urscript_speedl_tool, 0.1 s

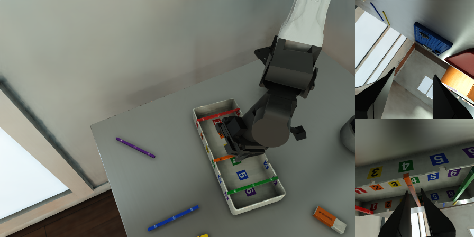R 122 548 276, -48 87 -14, 28 0 -96, 24. L 293 445 -70, -91 40 -9, 27 40 -88, 75. Camera 584, -3 82 57, 100 4 0

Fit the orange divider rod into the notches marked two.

speedl(in_tool([0.000, 0.000, 0.000, 0.00, 0.00, 0.00]), a=5) # right
rq_move(255) # right
speedl(in_tool([0.000, 0.000, 0.000, 0.00, 0.00, 0.00]), a=5) # left
rq_move(0) # left
